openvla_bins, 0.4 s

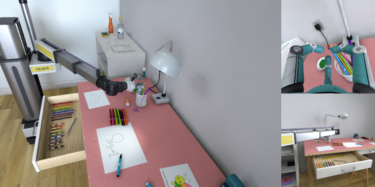R 2 -78 1206, 69 -19 70, 19 98 9, 24, tips 0 -20 132, 17 10 132, -17 10 132. Camera 1510, 6 -83 -56

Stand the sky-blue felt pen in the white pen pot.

130 97 107 131 130 126 43 128 128 128 128 128 128 128 128 128
